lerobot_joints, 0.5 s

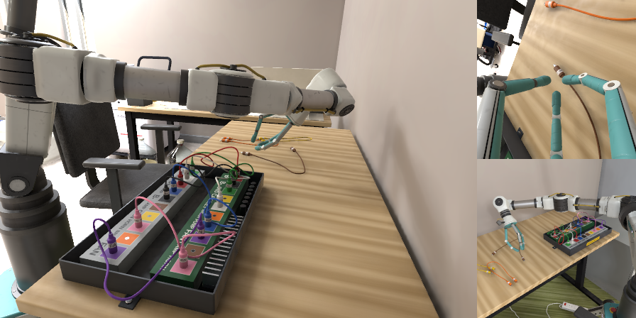R joints 99 22 -90 30 -54 109 -121, 675 -107 51, -49 51 -71, 49 -52 -70, 22, tips 0 -17 200, 15 9 200, -15 8 200. Torso joints 152. Base. Camera 187 -887 346, 44 82 -36, 89 -46 2
{"j1.pos": 99.4, "j2.pos": 22.5, "j3.pos": -90.3, "j4.pos": 29.9, "j5.pos": -53.8, "j6.pos": 109.3, "j7.pos": -121.4, "grip.pos": 12, "thumb_x.pos": 0.0, "thumb_y.pos": -17.1, "thumb_z.pos": 199.6, "index_x.pos": 14.9, "index_y.pos": 8.6, "index_z.pos": 199.6, "middle_x.pos": -14.9, "middle_y.pos": 8.5, "middle_z.pos": 199.9, "t1.pos": 151.8, "forward.pos": 0.0, "left.pos": 0.0, "turn_left.pos": 0.0}

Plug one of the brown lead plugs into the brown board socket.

{"j1.pos": 94.4, "j2.pos": 31.3, "j3.pos": -86.4, "j4.pos": 50.1, "j5.pos": -52.9, "j6.pos": 94.6, "j7.pos": -106.8, "grip.pos": 12, "thumb_x.pos": 0.0, "thumb_y.pos": -16.7, "thumb_z.pos": 199.7, "index_x.pos": 14.4, "index_y.pos": 8.2, "index_z.pos": 199.5, "middle_x.pos": -14.2, "middle_y.pos": 8.0, "middle_z.pos": 199.8, "t1.pos": 151.8, "forward.pos": 0.1, "left.pos": 0.0, "turn_left.pos": 0.0}
